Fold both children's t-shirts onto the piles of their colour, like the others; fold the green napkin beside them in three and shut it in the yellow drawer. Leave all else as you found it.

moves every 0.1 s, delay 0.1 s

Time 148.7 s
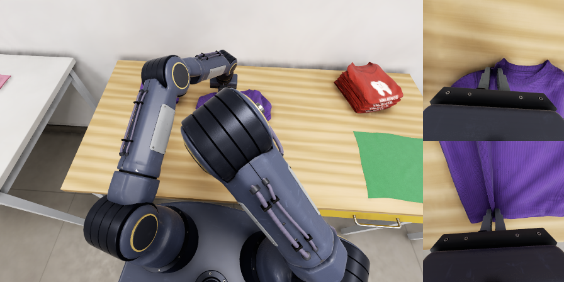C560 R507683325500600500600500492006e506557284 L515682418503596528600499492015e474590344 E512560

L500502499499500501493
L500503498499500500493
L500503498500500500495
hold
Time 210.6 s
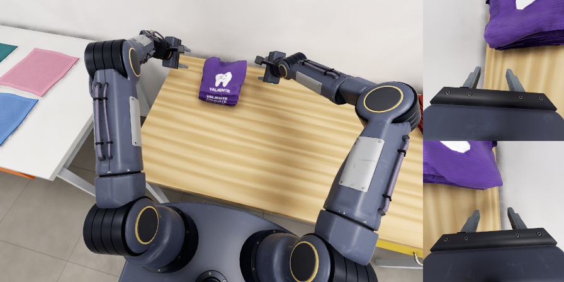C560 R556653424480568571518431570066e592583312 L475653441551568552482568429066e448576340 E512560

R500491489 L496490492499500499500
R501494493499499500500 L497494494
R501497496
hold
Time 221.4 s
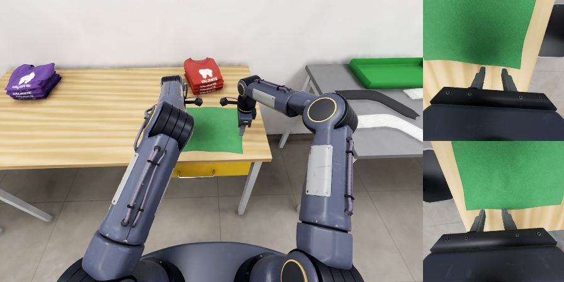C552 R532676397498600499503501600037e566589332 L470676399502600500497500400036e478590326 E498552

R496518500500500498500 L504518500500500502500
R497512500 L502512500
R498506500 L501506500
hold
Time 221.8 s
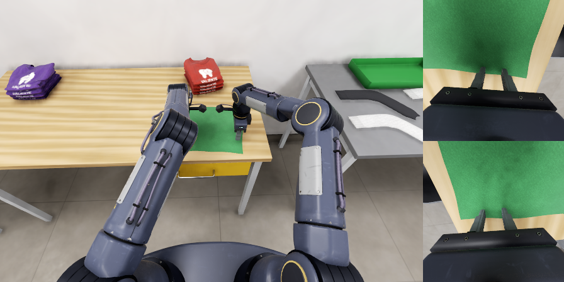C552 R530683398500600500503500600037e564593334 L471683400500600500497500400036e479595327 E498552

hold
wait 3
R500500498 L499500499
R500501498 L499502499
R500502499 L500503498
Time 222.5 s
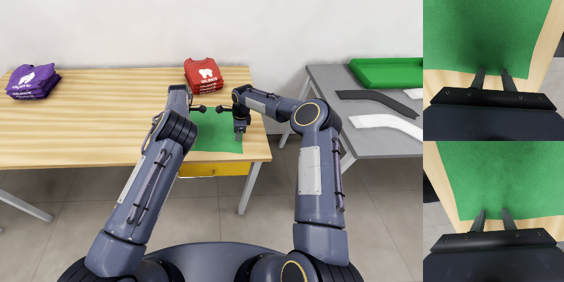C552 R530684398500600500503500600037e564593334 L471684400500600500497500400036e479596327 E498552

R500503499 L500503498
R500503499 L500502499
R500503499 L499502499
R499502499 L500502499
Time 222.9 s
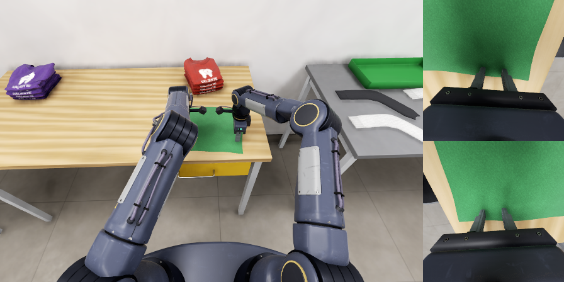C552 R530685398500600500503500600037e564594334 L471685400500600500496500400036e479596327 E498552

R499502499 L500503498
R500503499 L500503499
L499504499
hold
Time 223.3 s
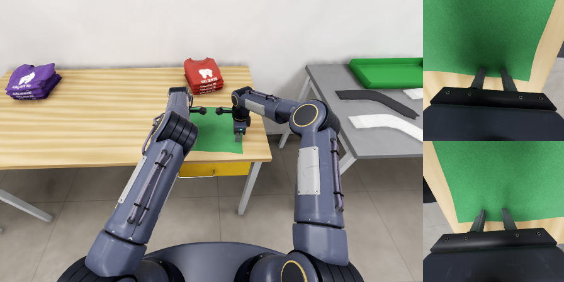C552 R530686398500600500503500600037e564595335 L471686400500600500496500400036e479597328 E498552

L499503498
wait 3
R500502499500500500490 L500503499500500500490
R500502499500500500490 L500503499500500500490
R500502499500500500490 L499502498500500500490
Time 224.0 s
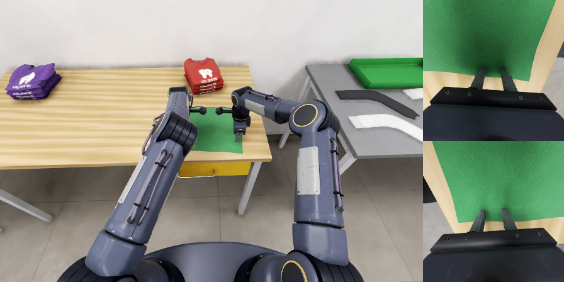C552 R530686398500600500503500600032e564595335 L471686400500600500496500400036e479597328 E498552

R500502499500500500490
R499502498500500500490 L499503498500500500490
R499502498500500500490 L499502499500500500490
R500502498500500500490 L499502498500500500490
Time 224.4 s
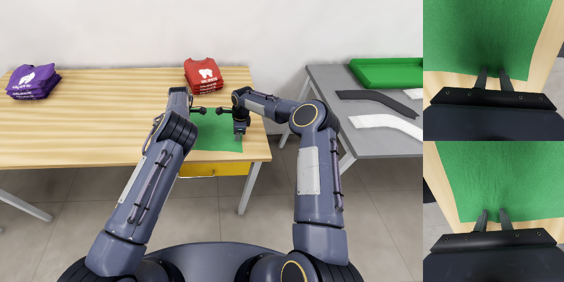C552 R530686398500600500503500600022e564594335 L471686400500600500496500400027e479597328 E498552

R500502499500500500490
R500502499500500500491 L499503499
R500503499500500500494 L499503499500500500491
L499502499500500500491
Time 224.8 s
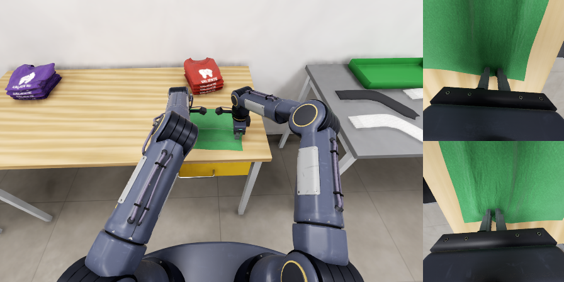C552 R530686398500600500503500600007e564594335 L472686400500600500496500400017e479597328 E498552

L499503499500500500491
R501502498
L498503498500500500495
hold
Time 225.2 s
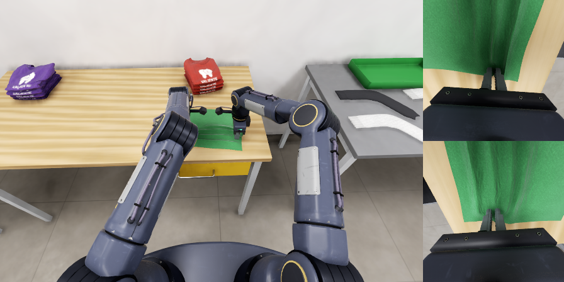C552 R530686398500600500503500600007e564594335 L472686400500600500496500400002e479597328 E498552

hold
R501503498 L498502498
hold
L498503498
R501502498
hold
hold
R501503498
hold
hold
hold
hold
hold
R501502498
hold
hold
R501503498
hold
hold
hold
hold
hold
hold
hold
R501502498
hold
hold
R501503498
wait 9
R501502498
hold
hold
R501503498
hold
hold
hold
hold
R501499499 L498499499
R501494500 L498494500499499501500
R500487501500501499500 L497487501500499501500
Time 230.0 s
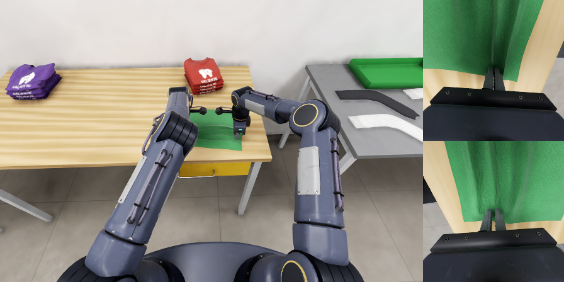C552 R530684398499600500503500600005e564594334 L472685400500600500496500400002e479596328 E498552

R500482502 L497482501
R501480503502500499500 L497479502502499500500
R501480504 L498479503
R500480504503500499500 L498479504502500501500
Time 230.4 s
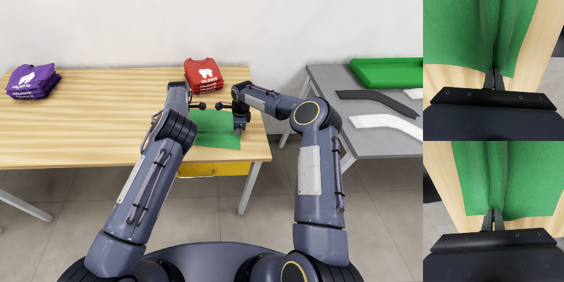C552 R530678399500600501504499600004e563590333 L471678401500600501497501400002e479592327 E498552

R500479505503500499500 L497479504503500501500
R500480504503499499500 L497480503503499500500
R500479504503499500500 L497480503503499500500
R499481503503500500500 L497481502503500501500
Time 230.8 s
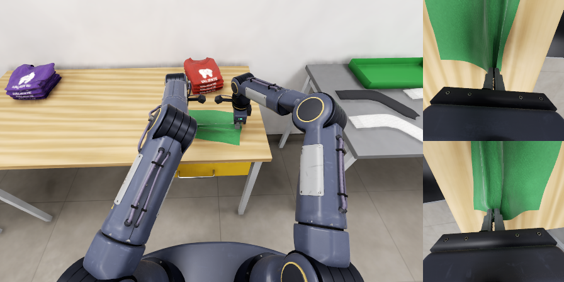C552 R529669402500600506503494600004e563585332 L471669404500600505498505400002e479588325 E498552

R499480502 L497480501503500501500
R499481500502500499500 L497480498
R499481498502499499500 L496482495501499500500
R498481495 L496482493502499500500
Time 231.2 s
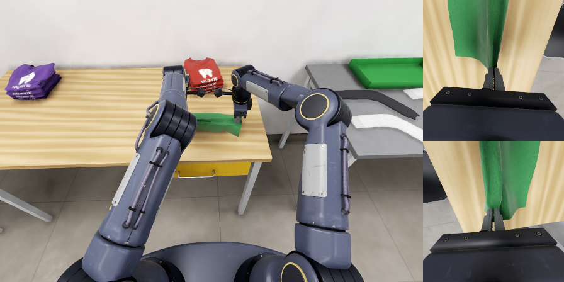C552 R529662403500600509503491600004e563581330 L470662404500600508498508400002e479583323 E498552

R498482493501499500500 L496482491
R498481492501499500500 L495481490501499501500
R498482491501499499500 L496482490
R498482491501499499500 L495482490501498500500
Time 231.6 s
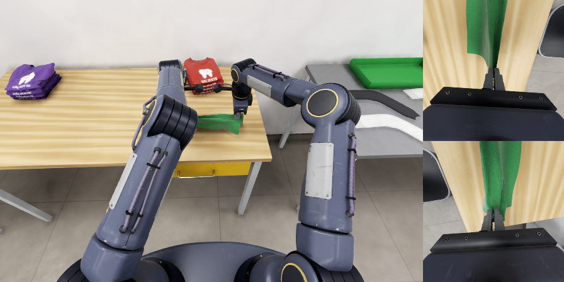C552 R527655400500599510501490599004e564575327 L469654400500600510500510400002e480576319 E498552

R498482492 L495483489
R497482491501499500500 L495482489501499500500
R498482491 L496482489501499501500e499485490
R498482491501499499500 L496482489501499501500
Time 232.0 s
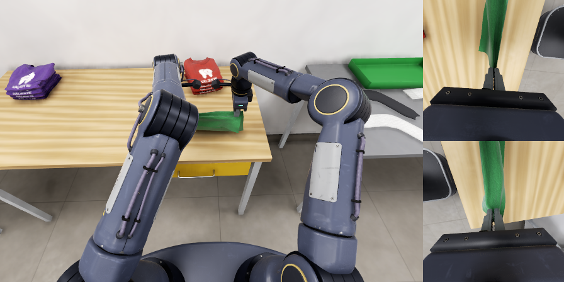C552 R526647397500599511499489599004e565570324 L467647397500599511501511401002e481569314 E498552

R498482492501499499500 L496483489501499501500
R498484492501499499500e503494495 L496484490501499500500
R499486493501499500500 L496486492501499500500
R499490495 L497490494
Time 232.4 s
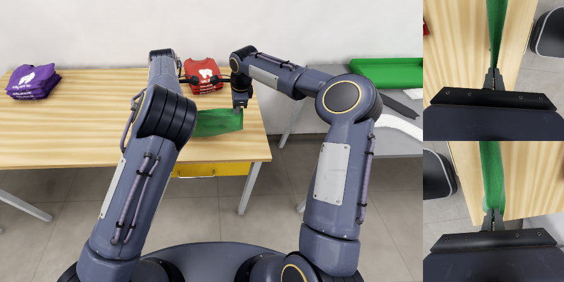C552 R525641394500599513498487599004e566567321 L466641393500599513503513401002e481564310 E498552

R499492496 L497493495e504500497
R500495497501500499500 L498495496
L499498498
hold
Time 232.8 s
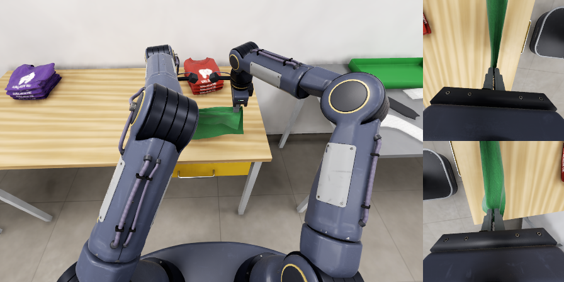C552 R525638393500599514498486599004e566565320 L466638391500599513503513401002e482563308 E498552

hold
hold
hold
hold
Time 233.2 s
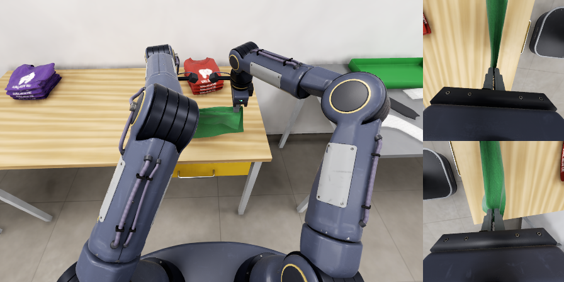C552 R525638393500599514498486599004e566565320 L466638391500599513503513401002e482563308 E498552

hold
hold
hold
hold
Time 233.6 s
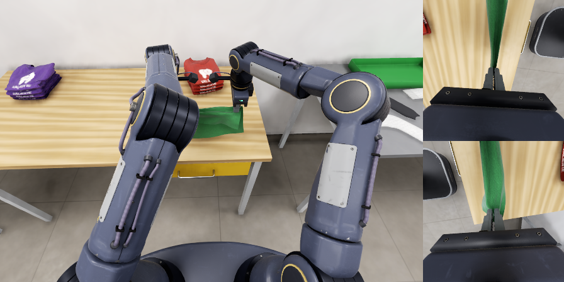C552 R525638393500599514498486599004e566565320 L466638391500599513503513401002e482563308 E498552

hold
hold
hold
hold
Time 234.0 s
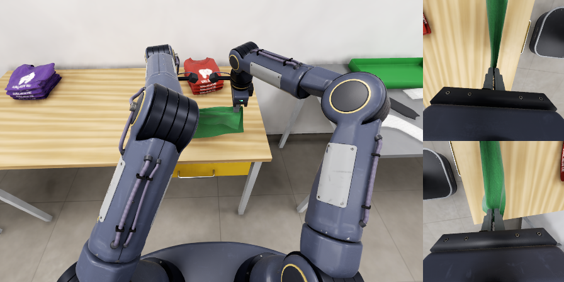C552 R525638393500599514498486599004e566565320 L466638391500599513503513401002e482563308 E498552

hold
hold
hold
hold
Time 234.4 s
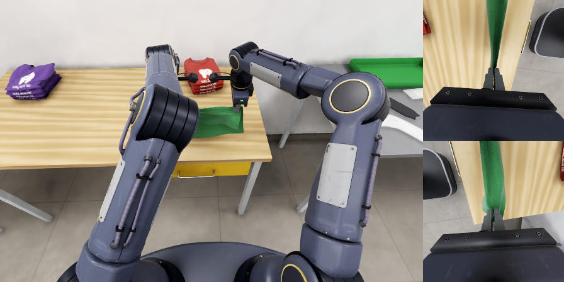C552 R525638393500599514498486599004e566565320 L466638391500599513503513401002e482563308 E498552

hold
hold
hold
R500502500 L498502499
R500506500 L499506500
